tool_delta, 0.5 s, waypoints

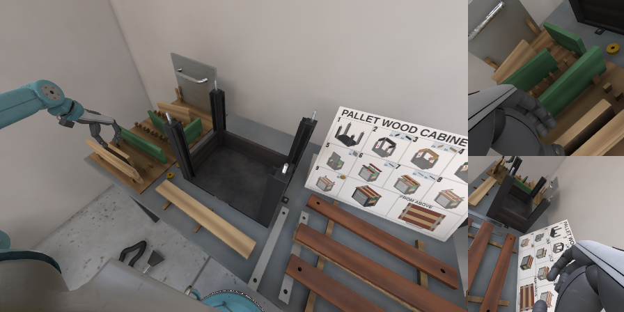R 573 223 33, 0 100 0, -49 0 87, 19, tips 17 23 106, 17 71 107, 6 44 74. L -463 451 468, -11 98 -17, -52 -20 -83, 22, tips 15 -28 125, 24 -65 126, 6 -65 126. Base. Head 20 49. Camera 562, 0 75 66, 100 0 0

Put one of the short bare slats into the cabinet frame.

R500500500500500500501t500500500i500500500m500500500 L501494524501499500501t500501500i500500500m500501500 B500500500 E499500
